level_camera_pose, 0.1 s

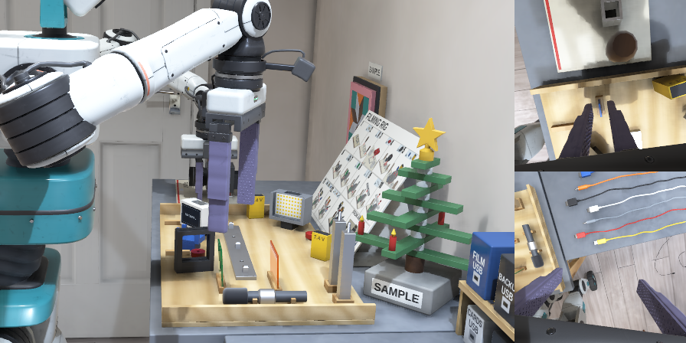R -19 283 947, 0 100 0, -24 0 -97, 128. L -95 489 1652, 0 100 0, 99 0 14, 25. Base. Camera 535, 1 24 97, 100 -5 0
R495571487500600500476500403128 L476622663500600500599500514025 B500500500

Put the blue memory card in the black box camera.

L476623663500600500599500514025
